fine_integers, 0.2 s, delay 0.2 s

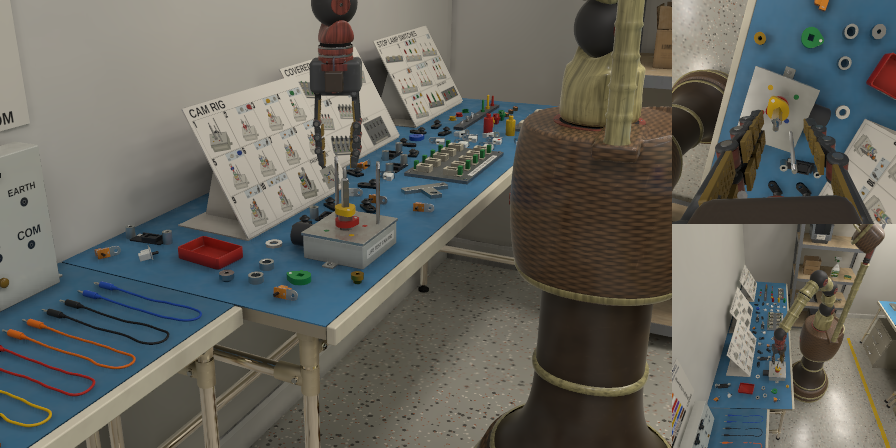R 447 385 206, 0 0 -100, 94 34 0, 47. Base. Camera -186 1684 615, 41 -84 -35, -90 -44 -2
44716,38529,20645,-18044,-25698,23,4744,0,0,0

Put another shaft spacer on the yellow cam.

51870,46171,17770,-20866,-23525,192,4742,-3,22,1
